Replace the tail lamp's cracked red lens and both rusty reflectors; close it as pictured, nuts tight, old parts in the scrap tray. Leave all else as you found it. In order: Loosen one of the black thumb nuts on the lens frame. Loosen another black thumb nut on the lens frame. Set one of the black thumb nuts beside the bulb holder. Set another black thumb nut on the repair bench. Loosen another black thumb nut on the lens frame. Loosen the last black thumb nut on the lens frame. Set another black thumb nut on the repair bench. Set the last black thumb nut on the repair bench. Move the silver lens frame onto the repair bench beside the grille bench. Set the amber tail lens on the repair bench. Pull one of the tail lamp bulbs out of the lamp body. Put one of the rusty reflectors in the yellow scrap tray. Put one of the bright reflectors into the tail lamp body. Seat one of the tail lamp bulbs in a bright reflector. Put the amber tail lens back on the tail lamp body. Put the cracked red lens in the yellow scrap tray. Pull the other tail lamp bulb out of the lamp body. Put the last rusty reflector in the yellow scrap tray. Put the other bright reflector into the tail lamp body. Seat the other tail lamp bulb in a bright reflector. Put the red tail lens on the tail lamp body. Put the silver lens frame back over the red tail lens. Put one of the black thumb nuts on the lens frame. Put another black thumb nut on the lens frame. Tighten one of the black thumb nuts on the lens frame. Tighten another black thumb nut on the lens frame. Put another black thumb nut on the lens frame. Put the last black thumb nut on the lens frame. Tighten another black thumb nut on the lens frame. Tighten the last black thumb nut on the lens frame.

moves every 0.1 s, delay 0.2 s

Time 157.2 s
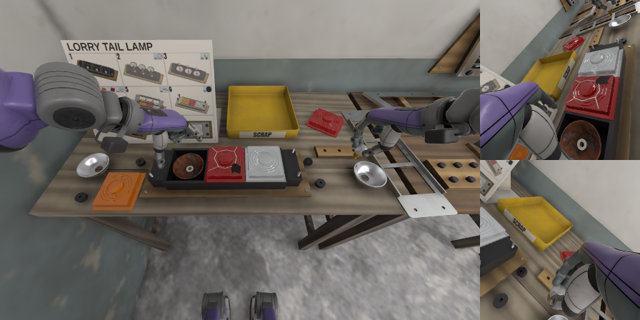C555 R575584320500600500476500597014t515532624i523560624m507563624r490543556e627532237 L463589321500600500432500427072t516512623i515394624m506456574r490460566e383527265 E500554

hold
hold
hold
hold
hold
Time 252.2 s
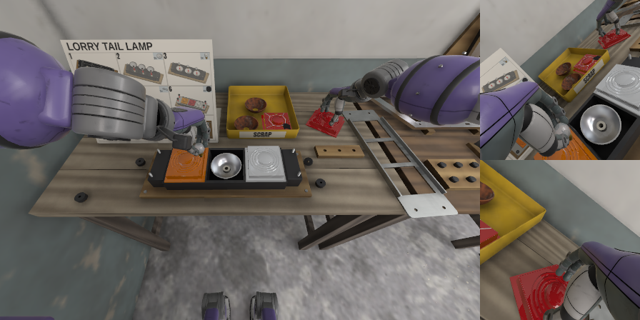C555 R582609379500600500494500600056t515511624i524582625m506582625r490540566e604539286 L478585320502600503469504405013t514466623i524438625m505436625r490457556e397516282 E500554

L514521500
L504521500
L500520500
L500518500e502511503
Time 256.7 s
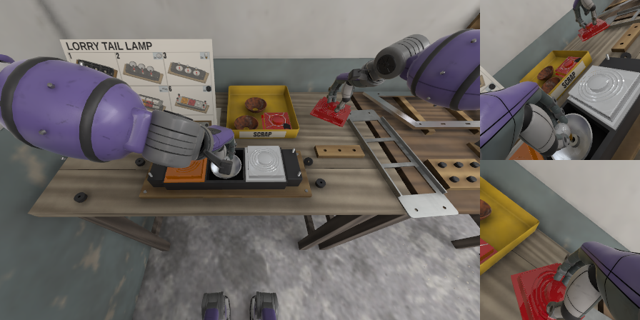C555 R582597379500600500494500600033t516522624i523570625m506571625r490542556e606534284 L490598321503600504464505407014t515466623i524437625m505436625r490457556e409525294 E500554

L500505500
L500505500
L500505500
L500503500
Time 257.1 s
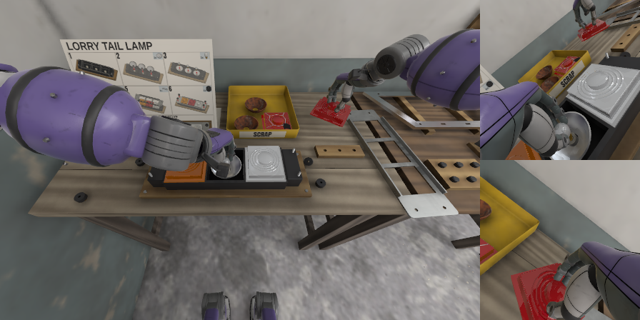C555 R582597379500600500494500600033t516522624i523570625m506571625r490542556e606534284 L490600321506600504464506407014t514466623i524437625m505436625r490457556e407527293 E500554

hold
hold
L500502500
L500504500
L500505500
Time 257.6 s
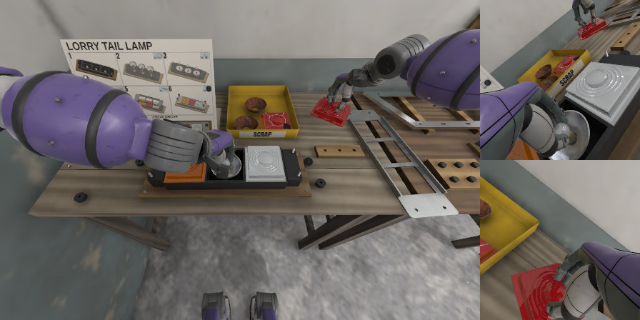C555 R582597379500600500494500600033t516522624i523570625m506571625r490542556e606534284 L490601321506600504464506407014t514466623i524437625m505436625r490457556e407528293 E500554

L500505500
L500506500
L499507500
L499508500
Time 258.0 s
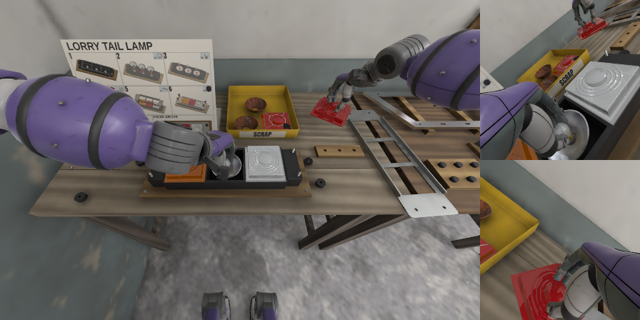C554 R582597379500600500494500600033t516522624i523570625m506571625r490542556e606534285 L490602321506600505464506407014t514466623i524437625m505436625r490457556e408529293 E500554

L499509500
L499509500
Rt500519495r500501500 Lt505470486i497516494
hold
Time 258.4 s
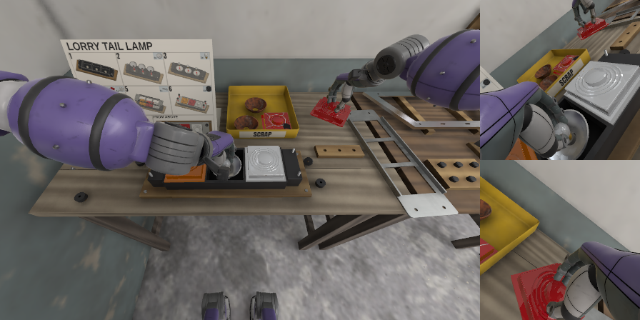C554 R582597379500600500494500600033t516522624i523570625m506571625r490542556e606534285 L490603321506600505464507407014t514466623i524438625m505436625r490457556e407529293 E500554

hold
L499506500
L499503500
L499500500
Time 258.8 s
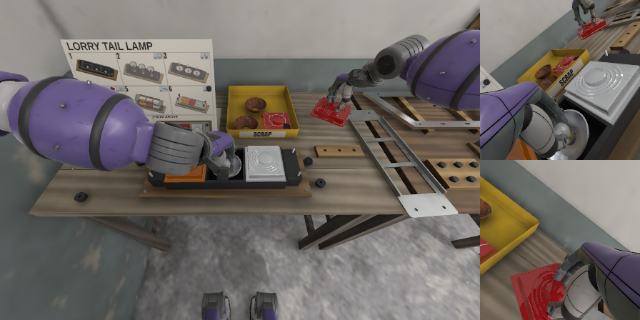C554 R582597379500600500494500600033t515522624i523570625m506571625r490543556e606534285 L490603321506600505464507407014t514466623i524438625m505436625r490457556e407529293 E500554

L500498500
L500497500
hold
L500497500e501495500
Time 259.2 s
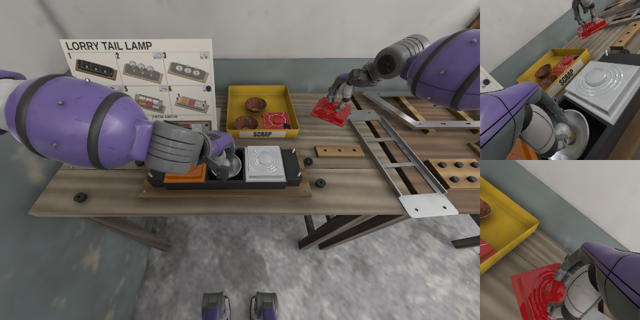C555 R582597379500600500494500600033t515522624i523570625m506571625r490543556e606534284 L490602321505600504464506407014t514466623i524438625m505436625r490457556e407529293 E500554

Le501495500
hold
hold
R500485500 L500498500t503477491i498512496m500512495
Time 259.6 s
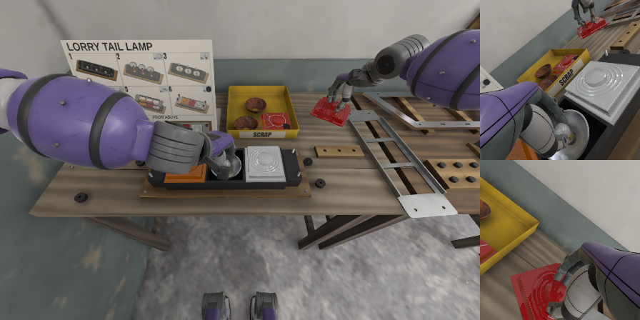C555 R582597379500600500494500600033t515522624i523570625m506571625r490543556e606534284 L490603321505600504464506407014t514466623i524438625m505436625r490457556e408529293 E500554

R498472498 L500499500t501492498i499504499m500504499
R486470491500504500500 Lt500501500i500499500m500499500
R473477483500508500500 Li500498500m500498500
R464487477500511500500 L499498499t500501500i500498500m500498500
